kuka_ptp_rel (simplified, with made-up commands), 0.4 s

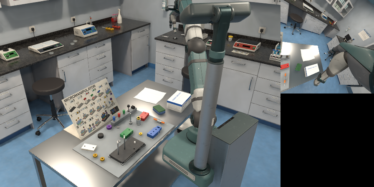R joints 35 32 32 80 -1, 578 -347 698, 0 -1 -100, 82 -57 0, 71, tips 15 -12 123, 16 105 124, 6 43 75. Torso joints 840. Base. Camera -471 875 1125, 65 -58 -49, -67 -74 0

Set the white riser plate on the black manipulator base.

PTP_REL {A1 -5.18, A2 -13.36, A3 30.47, A4 -18.25, A5 5.26}
GRIP(55.5)
SET_thumb({thumb_x 0.2, thumb_y 11.2, thumb_z 1.9})
SET_index({index_x 0.1, index_y -11.7, index_z 2.0})
SET_middle({middle_x 0.0, middle_y 0.2, middle_z -1.6})
